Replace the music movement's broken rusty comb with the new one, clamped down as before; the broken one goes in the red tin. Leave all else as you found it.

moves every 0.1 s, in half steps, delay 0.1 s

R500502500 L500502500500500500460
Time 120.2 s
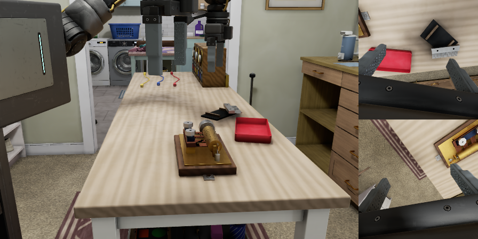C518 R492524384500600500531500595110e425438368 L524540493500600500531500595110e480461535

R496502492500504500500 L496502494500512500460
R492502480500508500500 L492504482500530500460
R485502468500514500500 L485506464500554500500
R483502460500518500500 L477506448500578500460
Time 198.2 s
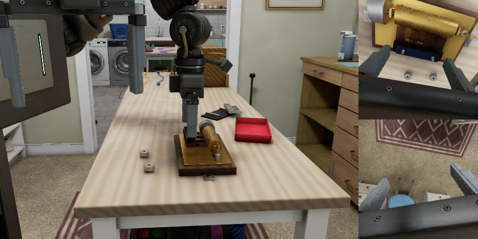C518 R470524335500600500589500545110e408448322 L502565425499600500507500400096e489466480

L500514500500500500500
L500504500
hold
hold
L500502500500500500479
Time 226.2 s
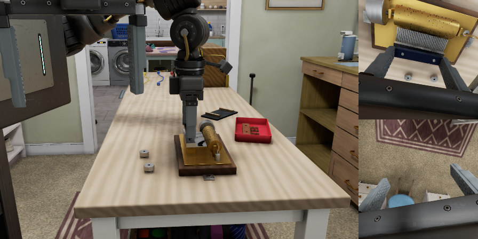C518 R470524335500600500589500545110e408448322 L502565425499600500507500400081e495476484

L502502498
L502504498
L500504502
L496502504
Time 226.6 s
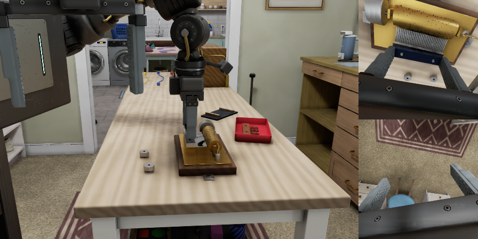C518 R470524335500600500589500545110e408448322 L502565425499600500507500400081e495476483

L500502504
L502502502
L500502500
L498502498
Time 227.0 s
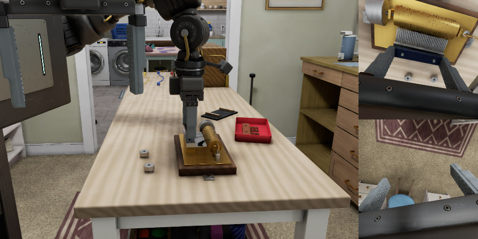C518 R470524335500600500589500545110e408448322 L502565425499600500507500400081e496476484

hold
L500500500
hold
hold
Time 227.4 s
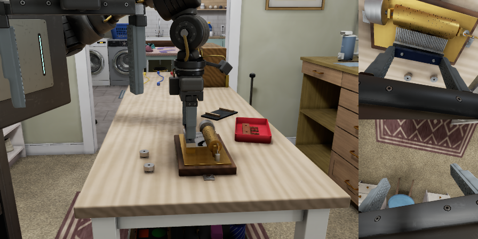C518 R470524335500600500589500545110e408448322 L502565425499600500507500400081e495476483

hold
L500504502
L500508502
L500512500
L500512500
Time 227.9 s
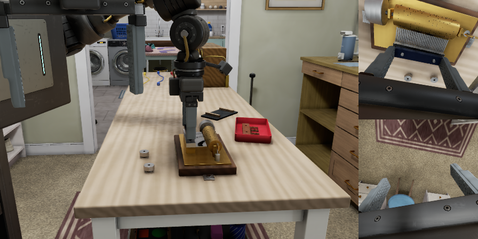C518 R470524335500600500589500545110e408448322 L502566425499600500507500400081e496477483

L500512500
L500510502
hold
L500502502
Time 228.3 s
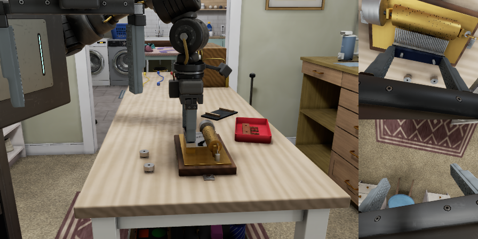C518 R470524335500600500589500545110e408448322 L502567425500600500507500400081e496478483

hold
L500502500
hold
hold
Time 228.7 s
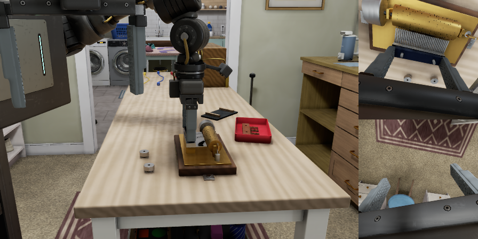C518 R470524335500600500589500545110e408448322 L502567425499600500507500400081e496478483

hold
L500502500500500500512
hold
hold
hold
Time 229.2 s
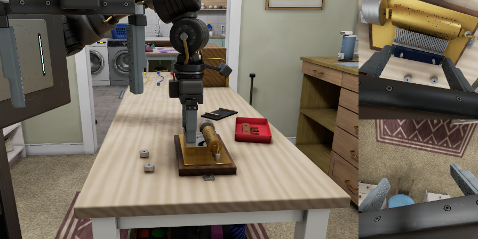C518 R470524335500600500589500545110e408448322 L502567425499600500507500400093e496478483

L500496502
L500482502
L496468498500492500500
L488458490500478500500
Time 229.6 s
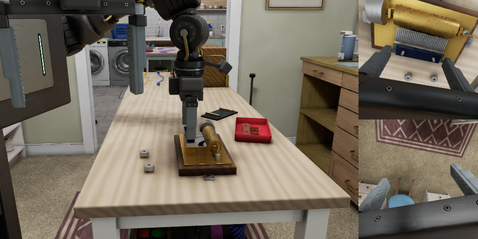C518 R470524335500600500589500545110e408448322 L502564425500600500508500400093e496477483

L473462475502458500500e476462478
L455474459502436500500e473466461
L439490447500422498500e481488450
L431504441500420500500e487506444
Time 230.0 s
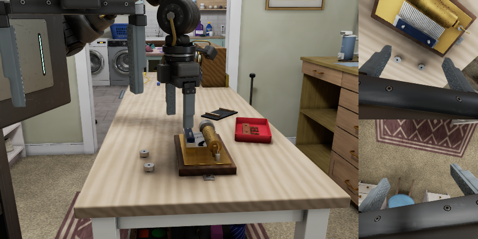C518 R470524335500600500589500545110e408448322 L494557418500600500543500410093e491470479

L437522445500420500500e485508440
L449544455500416500500e489518444
L463558469500422500500e501534458
L480562484500436500500e509544472
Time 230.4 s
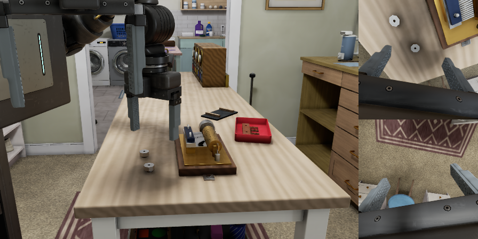C518 R470524335500600500589500545110e408448322 L482563408500600501586500449093e489473467

L492554494498454502500e512538486
L498540500498474502500
L500524502500490500500
hold
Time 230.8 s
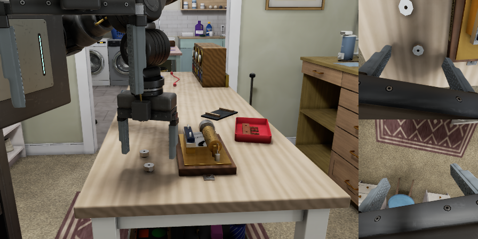C518 R470524335500600500589500545110e408448322 L480572406500600500597500475093e491481463

L500504500500500500500
hold
hold
L502512502498500500460
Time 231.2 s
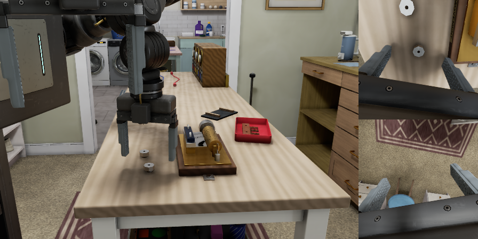C518 R470524335500600500589500545110e408448322 L480573406500600501597500477093e491482462

L500522500498500500460
L500526500500500500460
L502526500500500500460
L502524502500500500460
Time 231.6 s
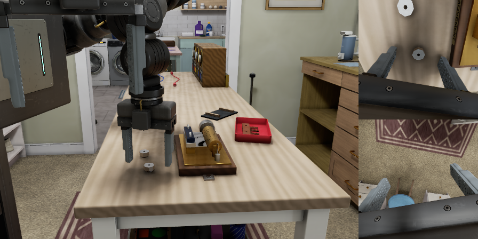C518 R470524335500600500589500545110e408448322 L480576406500600500597500477076e492485462

L500520502500500500473
L500512502
hold
L500502500
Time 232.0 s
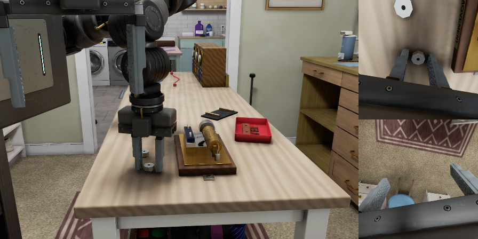C518 R470524335500600500589500545110e408448322 L480580406500600500597500477034e493487461

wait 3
L500502502500500500481
hold
hold
L502502500
hold
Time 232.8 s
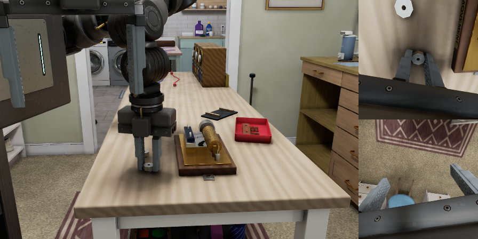C518 R470524335500600500589500545110e408448322 L480580406500600500597500477022e493487461

hold
L500502500500500500492
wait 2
L500484502500496500500
L500464502500488500500
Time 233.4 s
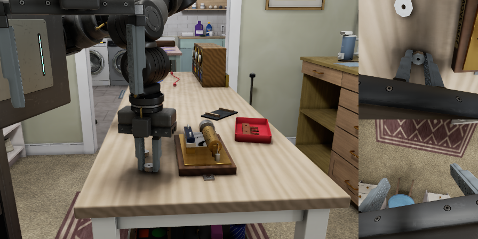C518 R470524335500600500589500545110e408448322 L480580406500600500597500477022e493487461

L502438502500464500500
L506418504500440500500e480436518
L522412514500420500500e479426530
L542422523500408500500e481432540
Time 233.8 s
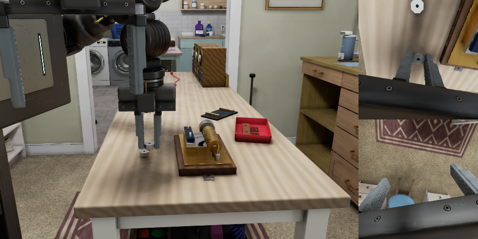C518 R470524335500600500589500545110e408448322 L481565406500600500600500509022e491479464

L567452537500406500500e495458546
L585478546500408500500e509486548
L581502544500422500500e519508542
L563514535500438500500e517514530
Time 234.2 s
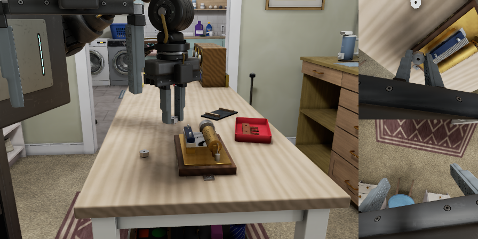C518 R470524335500600500589500545110e408448322 L493556413500600500578500563022e490471473

L538520521500460500500
L518522510500480500500
L506520502500492500500
L500518500
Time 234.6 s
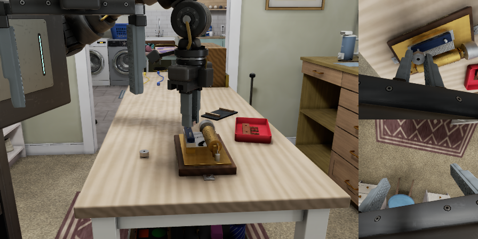C518 R470524335500600500589500545110e408448322 L502559418500600500553500585022e493475477

L500514500
hold
L500502502
hold
hold
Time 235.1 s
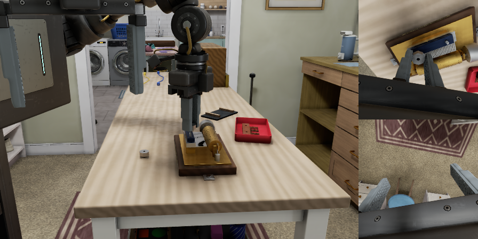C518 R470524335500600500589500545110e408448322 L503561418500600500552500585022e494476477

hold
L500504500500494500500
L500506500500482500500
L500510500500480500500
L500512500
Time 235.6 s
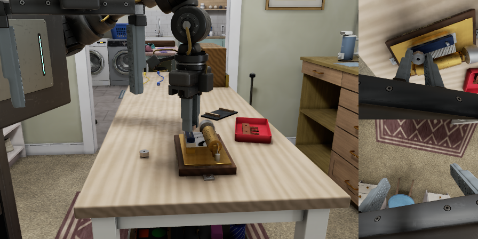C518 R470524335500600500589500545110e408448322 L502562418500600500547500588022e494477477

L500514502
L500514502
L500514502
L500512500
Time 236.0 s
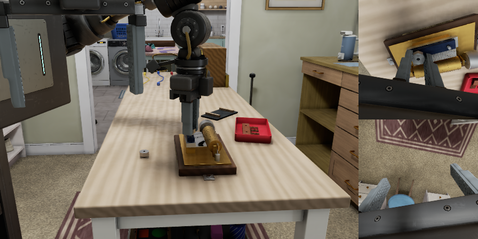C518 R470524335500600500589500545110e408448322 L502564418500600500543500590022e495479477

L500502500
hold
hold
hold
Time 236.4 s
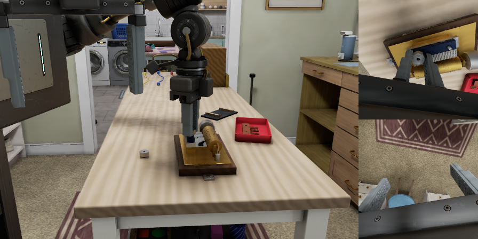C518 R470524335500600500589500545110e408448322 L502564418500600500543500590022e495479477

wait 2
L500502500500526500500
L500502500500556500500
L500502500500582500500
L500502500500598500500e486474494
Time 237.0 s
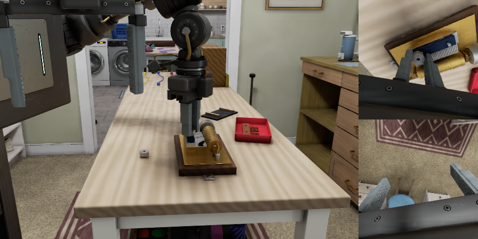C518 R470524335500600500589500545110e408448322 L502564418500600500554500584022e495478477

L500502500500606500500
L500502500500608500500
L500502500500610500500
L500502500500610500500e484472494
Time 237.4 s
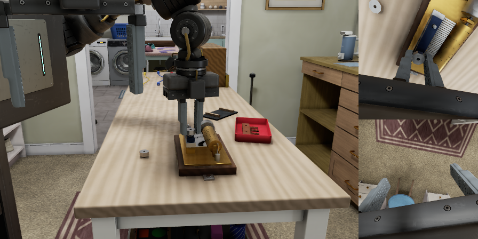C518 R470524335500600500589500545110e408448322 L502564418500600500598500518022e493474476

L500502500500610500500
L500502500500610500500
L500502500500608500500e482476494
L500502500500608500500
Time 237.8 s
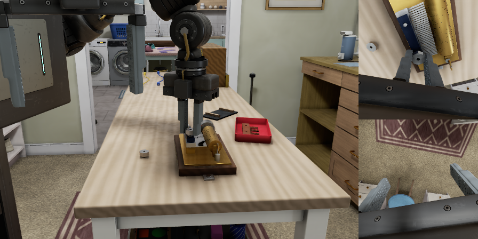C518 R470524335500600500589500545110e408448322 L502564418500600500581500442022e490470474

L500502500500608500500
L500502500500608500500
L500502500500610500500
L500502500500610500500e494490498
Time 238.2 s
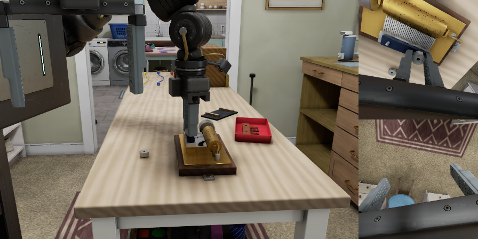C518 R470524335500600500589500545110e408448322 L502564418500600500516500401022e487466473

L500502500500610500500e502500502
L500502500500608500500
L500502500500610500500e498498502
L500502500500610500500
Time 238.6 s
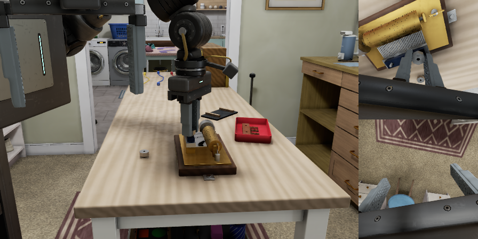C518 R470524335500600500589500545110e408448322 L502564418500600500441500420022e486465472

L500502500500608500500e500500502
L500502500500608500500
L500502500500608500500e500498500
L500504500500610500500e504502502
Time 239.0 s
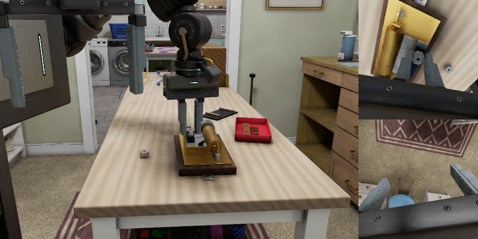C518 R470524335500600500589500545110e408448322 L502564418500600500401500486022e486465472

L500504500500608500500e502500502
L500504500500608500500e500500500
L500504500500610500500e498498500
L500504500500610500500
